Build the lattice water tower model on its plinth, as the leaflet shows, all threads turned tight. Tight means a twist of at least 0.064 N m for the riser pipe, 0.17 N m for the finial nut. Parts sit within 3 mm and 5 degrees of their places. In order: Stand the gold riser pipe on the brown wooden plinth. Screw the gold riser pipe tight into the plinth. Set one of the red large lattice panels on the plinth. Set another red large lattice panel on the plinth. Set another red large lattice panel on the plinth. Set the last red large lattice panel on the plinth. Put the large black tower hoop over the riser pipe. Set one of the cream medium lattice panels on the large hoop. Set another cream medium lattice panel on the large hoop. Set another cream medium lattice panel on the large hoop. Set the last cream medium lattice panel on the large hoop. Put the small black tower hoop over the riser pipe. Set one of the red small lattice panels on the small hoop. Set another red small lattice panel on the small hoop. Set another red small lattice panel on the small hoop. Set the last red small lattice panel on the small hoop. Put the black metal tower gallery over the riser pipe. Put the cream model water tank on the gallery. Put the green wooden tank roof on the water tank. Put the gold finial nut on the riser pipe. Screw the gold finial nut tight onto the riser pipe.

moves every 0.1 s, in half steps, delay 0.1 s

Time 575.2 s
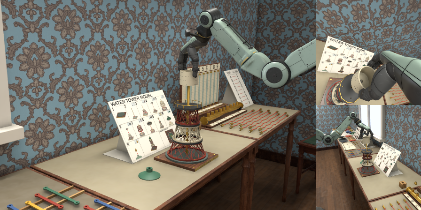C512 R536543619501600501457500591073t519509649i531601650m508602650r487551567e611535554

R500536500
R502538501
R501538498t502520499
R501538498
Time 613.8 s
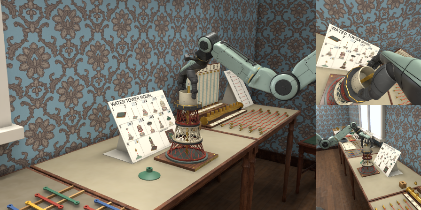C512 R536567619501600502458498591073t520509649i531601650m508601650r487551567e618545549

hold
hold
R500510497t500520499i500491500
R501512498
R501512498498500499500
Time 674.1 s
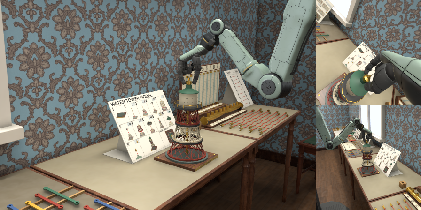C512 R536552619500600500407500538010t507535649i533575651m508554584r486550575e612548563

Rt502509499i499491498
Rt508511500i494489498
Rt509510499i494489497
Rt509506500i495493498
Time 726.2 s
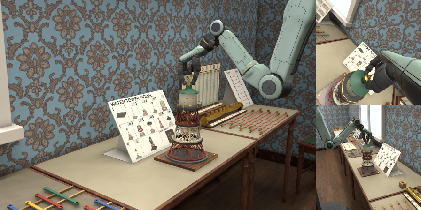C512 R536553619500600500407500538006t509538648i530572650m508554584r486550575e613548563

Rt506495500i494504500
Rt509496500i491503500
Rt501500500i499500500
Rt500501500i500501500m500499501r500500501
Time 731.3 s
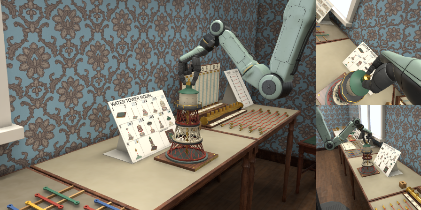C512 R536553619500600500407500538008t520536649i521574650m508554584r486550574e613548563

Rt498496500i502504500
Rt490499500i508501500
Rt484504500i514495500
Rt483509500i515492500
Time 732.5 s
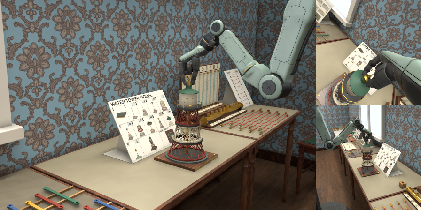C512 R536553619500600500407500538000t506543649i534568650m508554584r486550575e613548563

Rt512506497i493494496
Rt513507497i493493497
Rt513509497i494492497
Rt512510497i496491497
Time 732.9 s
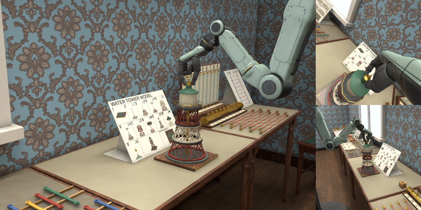C512 R536553619500600500407500538005t511539648i528572650m508554584r486550575e613548563

hold
Rt504498500i498503500
Rt502495500i498506500
Rt500495500i499506500
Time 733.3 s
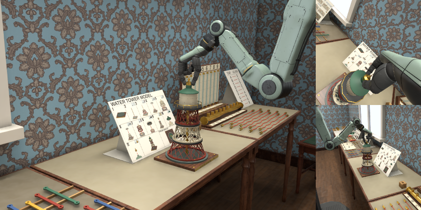C512 R536553619500600500407500538009t520536649i521574650m508554584r486550575e613548563

Rt493497500i505503500
Rt486502500i512498500
Rt483507500i516493500
Rt487510500i512491500
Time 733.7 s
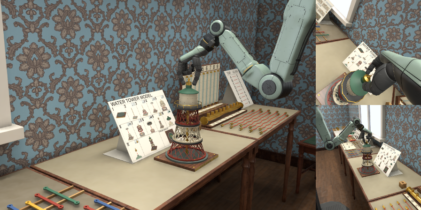C512 R536553619500600500407500538015t514532649i527579650m508554584r486550575e613548563

Rt496510499i504491499
Rt505511499i497490498
Rt510511499i494489497
Rt510506500i495492498
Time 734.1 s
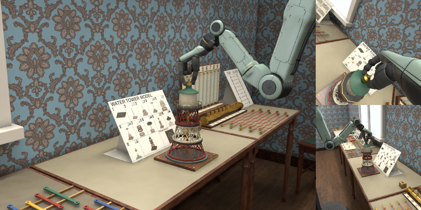C512 R536553619500600500407500538000t502542648i537569650m508554584r486550575e613548563

Ri495494498
Rt510505499i495494497
Rt511505498i494494497
Rt512506498i494494497
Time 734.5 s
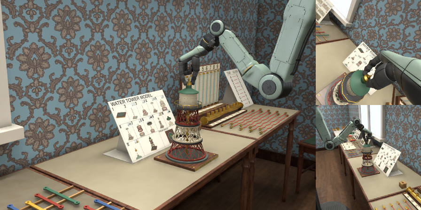C512 R536553619500600500407500538000t506542649i533568650m508554584r486550575e613548563

Rt512507498i493494497
Rt513508497i494493497
Rt513509497i494492497
Rt512510497
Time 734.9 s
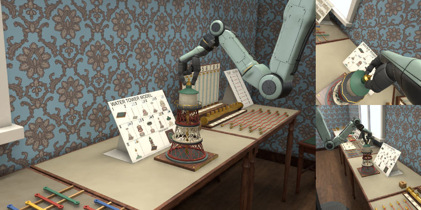C512 R536553619500600500407500537005t512538648i526572650m508554584r486550575e613548563

Rt507498500i497502500
Rt504496500i498505500
Rt503495500i499506500
Rt497497500i503504500
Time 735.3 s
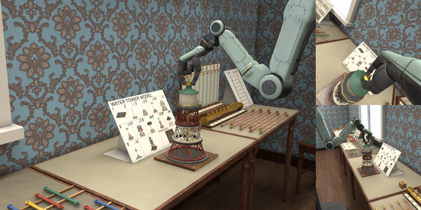C512 R536553619500600500407500538011t520535649i521576650m508554584r486550575e613548563

Rt489500500i510500500
Rt483506500i515494500
Rt484509500i514491500
Rt492509500i507491500
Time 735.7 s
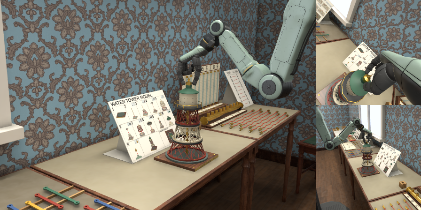C512 R536553619500600500407500538013t510533649i531577650m508554584r486550575e613548563

Rt502510499i499491498
Rt508511499i494489497
Rt509510499i494490497
Rt509505500i495494498
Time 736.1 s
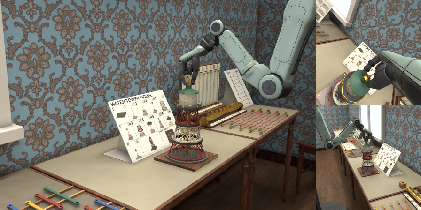C512 R536553619500600500407500538000t504544648i536567649m508554584r486550575e613548563

Rt510505499
Rt511505498i495495497
Rt512505498i494495497
Rt513506498i493494497
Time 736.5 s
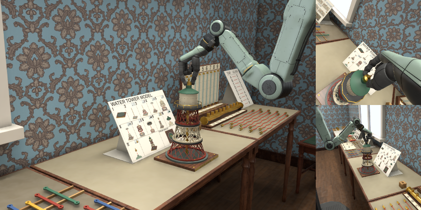C512 R536553619500600500407500538000t506542648i533568650m508554584r486550575e613548563

Rt514507498i493494497
Rt514508498i494493497
Rt514509497i495491497
hold
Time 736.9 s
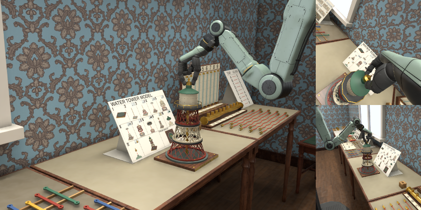C512 R536553619500600500407500537006t512538648i525573650m508554584r486550575e613548563

Rt507497500i498504500
Rt505495500i499506500
Rt502495500i501505500
Rt493498500i507502500
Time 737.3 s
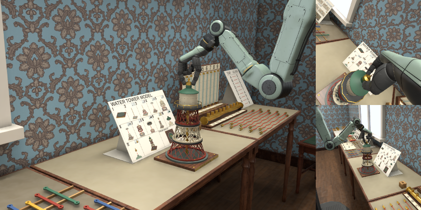C512 R536553619500600500407500537012t520534648i521577650m508554584r486550575e613548563

Rt485503500i513497500
Rt483508500i515492500
Rt489510500i511491500
Rt498510500i502491499
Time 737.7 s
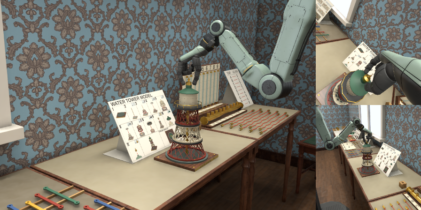C512 R536553619500600500407500538013t509533648i531577650m508554584r486550575e613548563

Rt506511500i496489498
Rt509511499i493489497
Rt510506500i495493498
hold
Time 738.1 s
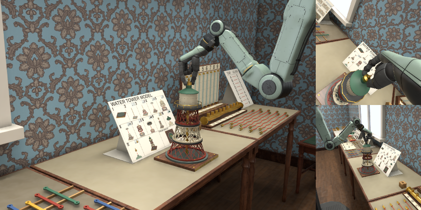C512 R536553619500600500407500538000t505544649i535567650m508554584r486550575e613548563

Ri496494498
Rt510505499
Rt510505499i495494497
Rt511505499i495494497
Rt512506499
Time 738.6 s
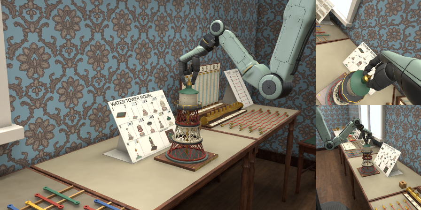C512 R536553619500600500407500537001t506541648i532568650m508554584r486550575e613548563

Rt510508498i496494497
R501500506
Rt504509497
Rt501503499i500500499
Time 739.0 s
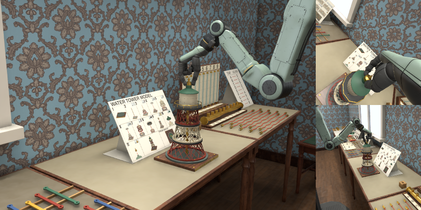C512 R536553618500600500407500537004t511539649i530570650m508554584r486550575e613548563

Rt498497500i502506501
Rt498496500i502507501
Rt501495500i499506500
Rt505495500i495504500
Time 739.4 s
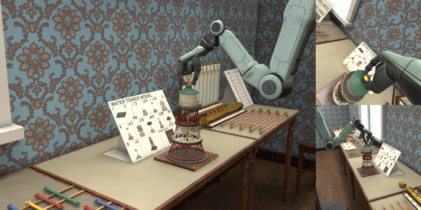C512 R536553619500600500407500538010t510536649i531576650m508554584r486550575e613548563

Rt508496500i492503500
Rt501500500i499500500
Rt500501500i499500500m500500501r500500501
Rt503500500i496501500m499499505r501499504
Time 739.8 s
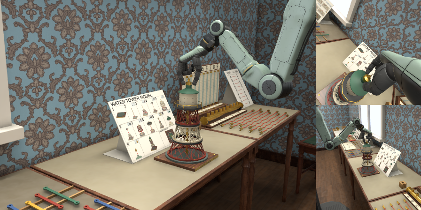C512 R536553619500600500407500538015t515532649i526579650m508554584r486550575e613548563

Rt505499500i495502500r501498505
Rm500499504
Rt501494502i500509502m500499507
Rt501484503i500518503m499503526
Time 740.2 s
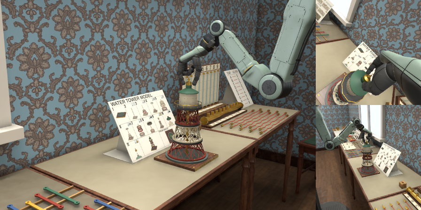C512 R536553619500600500407500538016t519532649i522581650m508553589r487548580e613548563

Rt500469501i503530501m498530550
Rt501466498i506531498m500567551
Ri507525496m502567531
Rt500486497i506514497m502543508
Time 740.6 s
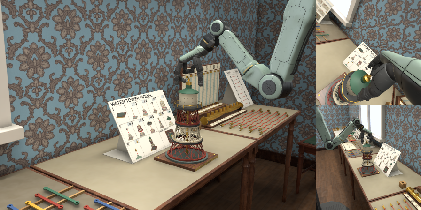C512 R536553619500600500407500538090t519498650i526616651m506598648r487548580e613548563

Rt500492498m501516499
hold
hold
R500502500500502500500t500506501i500496501m500498500
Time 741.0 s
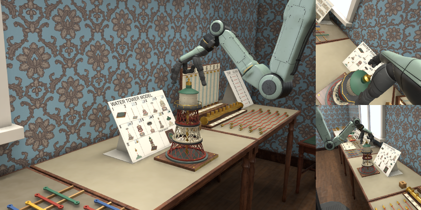C512 R536553619500600500407500538115t519487647i530625649m508626649r487548580e613548563

R500504500500504500500t500510501i500493501m500494500
R500502500t500512501i500490501m500491501
Rt500511500i500490500m500490500
Rt500510500i500490500m500489500
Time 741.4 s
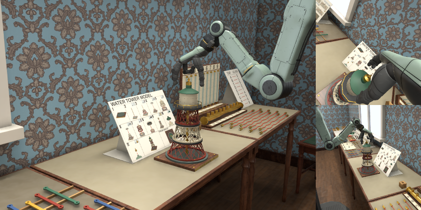C512 R536553619500600500408500539100t520498649i530616650m508619650r487548580e613548562

Rt500510500i500490500m500489500
Rt500510500i500490500m500489500
Rt500511500i500490500m500489500
Rt500511500i500490500m500489500
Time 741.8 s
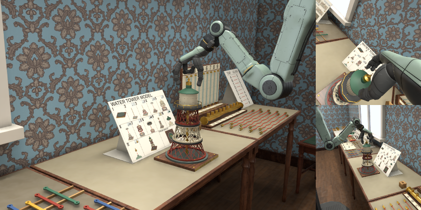C512 R536553619500600500408500539077t520509649i530604650m508606650r487548580e613548562

Rt500510500i500490500m500489500
Rt500509500i500489500m500489500
Rt500509500i500489500m500489500
Rt500508500i500494500m500495500
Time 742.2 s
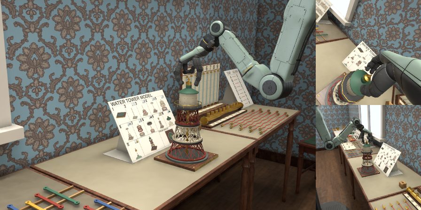C512 R536553619500600500408500539047t520523649i530589650m508590650r487548580e613548562

Rt500502500i500495500m500495500
Rt500502500m500497500
Rt500504499i500495499m500496499r500500499
Rt500501500i500500499m500499500
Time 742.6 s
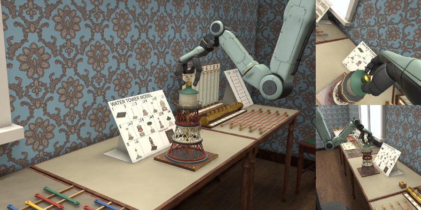C512 R536553619500600500408500539036t520528649i530583650m508584650r487548580e613548562

hold
Rt500499500
Rr500500501
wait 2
Rt500503500i500498500m500497500
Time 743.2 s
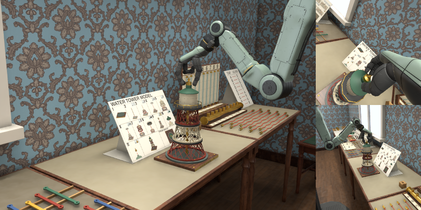C512 R536553619500600500408500539034t520530648i530583649m508583650r487548580e613548562

Rt500504500i500497500m500495500
Rm500495500
Rt500503500i500497500m500495500
Rt500503500i500497500m500495500
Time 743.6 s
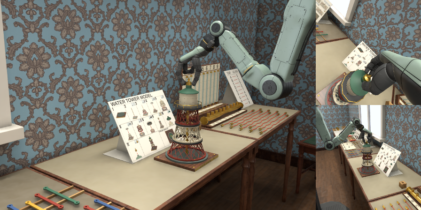C512 R536553619500600500408500539027t520533648i530580649m508578650r487548580e613548562

Rt500503500i500497500m500495500
Rt499503500i500497500m500495500
Rt499498500i500497500m500495500
Ri500497500m500498500
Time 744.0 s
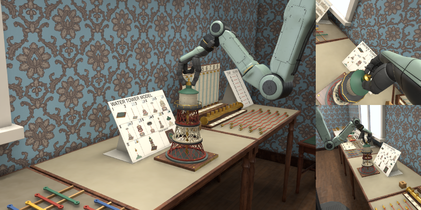C512 R536553619500600500408500539020t520535649i530577649m508573650r487548580e613548562

Rt500498500i500497500m500500499
Ri500497500
Ri500497500
Ri500499500
Rt501513497i499496498m500495498r500501498
Rt502525492i499490496m500489495r500500496
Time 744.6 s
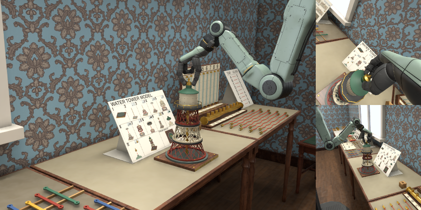C512 R536553619500600500408500539020t519533649i530573650m508572649r487548580e613548562

Rt503529490i498488495m499487494
Rt503527491i498488496r500500496
Ri498487496r500500497
Rt503521494i499490497m500491497r500500497
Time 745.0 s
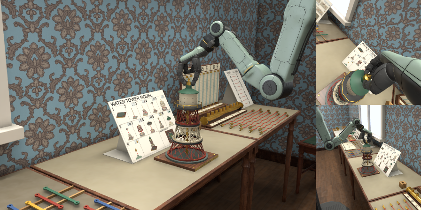C512 R536554619500600500408500539014t519538648i530572649m507570649r487548576e613548562

Rm500491496r500500497
R498500499499510502500t503522493i498488496r500501497
R498500499499524502500t503521493i498489496r500501497
R498500499500532500500t503523492r500501497
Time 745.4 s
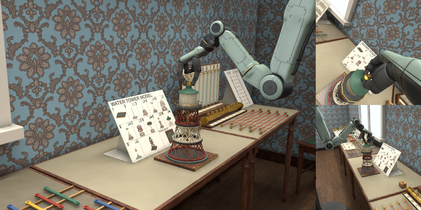C512 R536554619500600500409500542014t519537648i531572649m508570649r487549572e613548562

R498500499500536500500t504526490i497487495m500489495
R498498499500538500500t506529489i497486495m500488495r500501498
R498498499500536500500t507530489i497485495m500487494r500502499
R498500499500536500500t508530488m499486493
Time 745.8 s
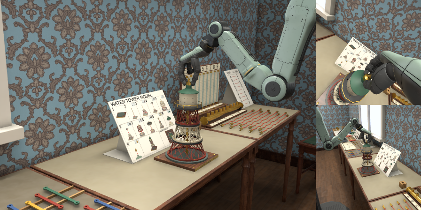C512 R537553619499600499424500564013t516538648i531571649m508570649r487550569e614549559

R498500499500538500500t509530488r499501499
R500500500500538500500
R500500500500536500500
R500500503501536498500t511529489i496488495m499484492
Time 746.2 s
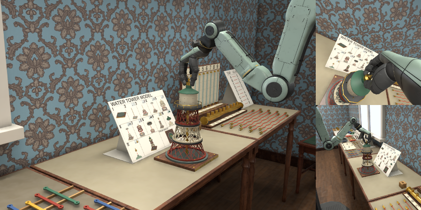C512 R536553619499600500444499583012t515539647i532569649m508571649r486552567e613549557

R500500503500536497500
R502498501498528499500
R503498503500514500500t513529489m500483492
R503500503
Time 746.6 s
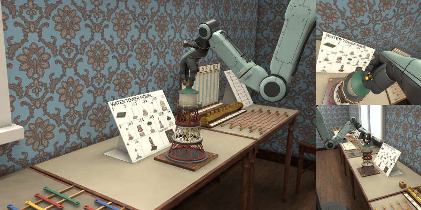C512 R536554619499600500466499594012t515539647i531569649m507572649r486552567e610548557

hold
hold
R502500501500500500500
Rt513529489
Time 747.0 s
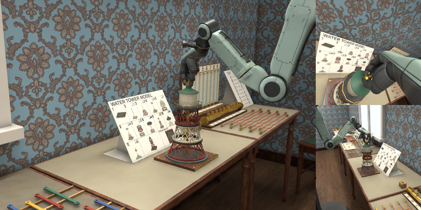C512 R536554619499600501468499595012t516539647i531569649m507571649r486552567e610548557

hold
hold
Rt507518494i498492497m500490495
Rt500503499i500498499m500498499
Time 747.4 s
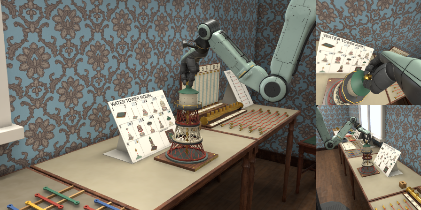C512 R536554619499600501467499594012t519539648i531570649m507571649r486552567e610548557

Rt498500500i500501500m500501500
Rt499500500m500501500
Rt499500500i499501500m500501500
Rm500501500
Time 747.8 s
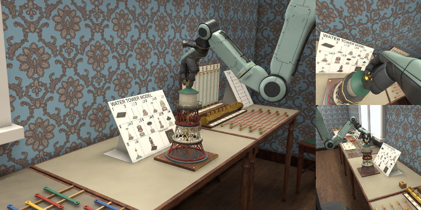C512 R536553619499600501468499595017t517536648i531572649m507573649r486552567e610548557

Rt500497500i500503500m500504500
R500500500t501493500i500509500m500509500r500498505
Rt502491500i500512500r501497508
Rt502496500i500508500m501505500r501498509
Ri500502500m501502500r500499507
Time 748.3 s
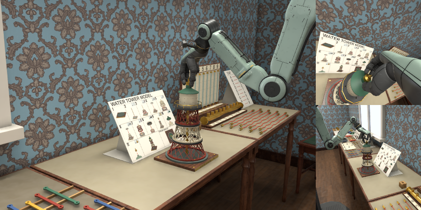C512 R536554619499600501468499595031t518530648i531581650m507581650r486549572e610548557

Rr500500504
R500500500500498500500r500500502
R502500501498492499500r500500501
R502500501498486499500r500500501
